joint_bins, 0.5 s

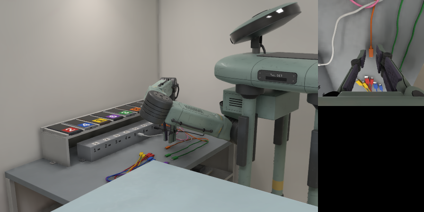R joints -73 109 73 130 -115 -90 -156, 564 16 50, 0 0 -100, -99 -11 0, 25. Torso joints 585. Base. Camera -461 1153 570, 67 -70 -23, -73 -69 -2

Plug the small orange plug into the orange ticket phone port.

129 123 140 134 140 135 123 53 128 128 128 128
